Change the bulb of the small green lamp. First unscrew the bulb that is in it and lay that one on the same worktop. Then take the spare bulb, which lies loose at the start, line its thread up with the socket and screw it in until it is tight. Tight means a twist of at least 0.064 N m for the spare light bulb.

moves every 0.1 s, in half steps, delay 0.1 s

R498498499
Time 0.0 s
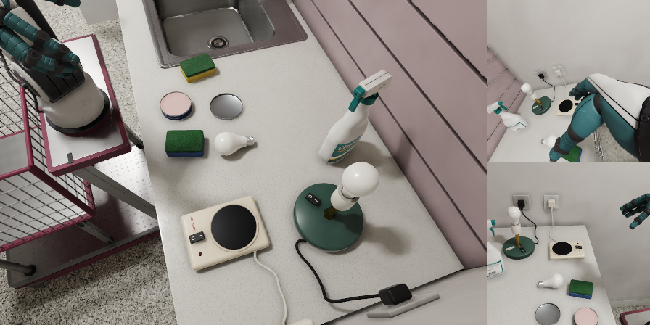C561 R437572344574563522518513402096t515488623i521606624m504606625r487607622e326553427

hold
Ri501500500r500489501
R496496501i502500500m501500500r500458494
Rm502500500r502436467
Rm502500500r503448447
Ri501500500r502477457
Rr501496478
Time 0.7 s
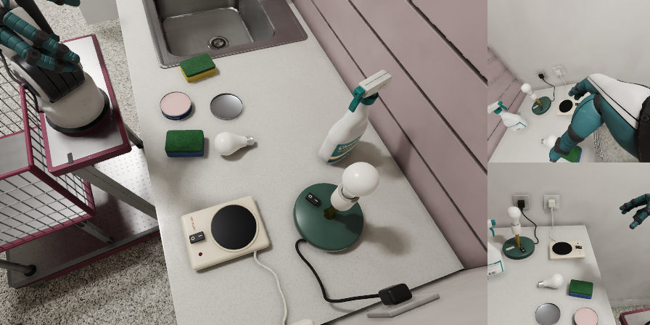C561 R437571344574563522518513402096t515488623i523606624m506606625r490540581e326553427

Rr500499493
Rt500501500i500499500m500499500r500500495
R503500497501500502500t500510501i500492501m500490500r500501496
R513500494500498506500i500492501
R532502487496494516500t500507501i500493501m500495500
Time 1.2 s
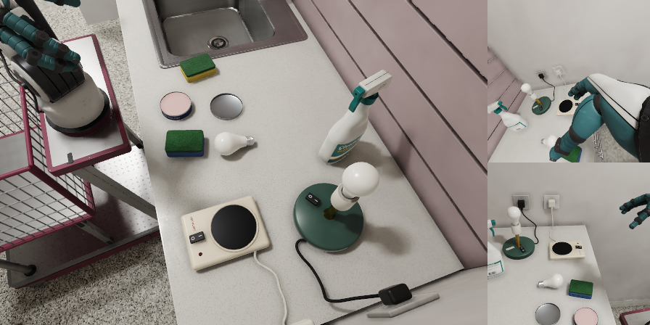C561 R438572344574564522518513402092t515493624i524600625m506601625r490540566e328551426

R552506479494492524500i500498500
R573510472494490533500i500499500m500499500
R585510468494488537500
R592512466490486540500
R597514467490486538500
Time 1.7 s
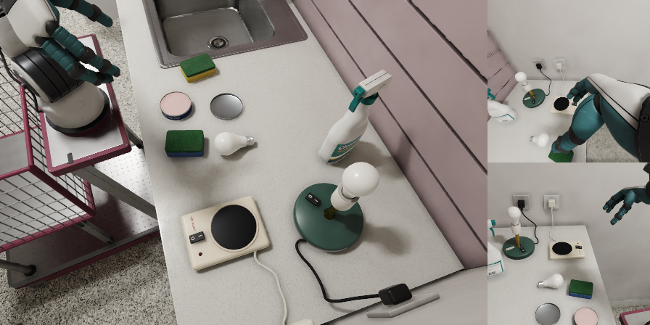C561 R455575337551583524523513404084t515497625i523596625m506597625r490540566e351534412

R595512468489488534500
R593512468489488534500
R591514471490490532500
R596516471489490528500
R596516471488490526500
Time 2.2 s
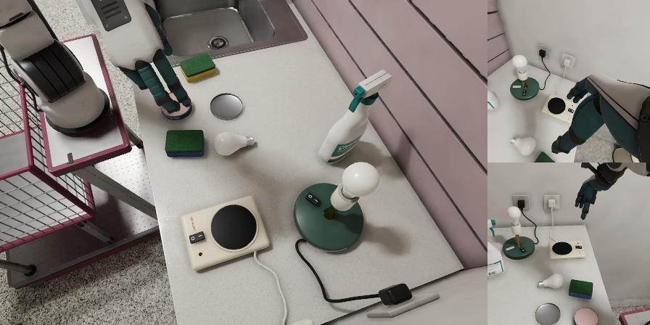C561 R480580328519596519529513405084t515497625i524596625m506597625r490540566e379525391

R594516472488492524500
R590516473489494520500
R590516473488494518500
R592518473490494515500
R593518474489496513500
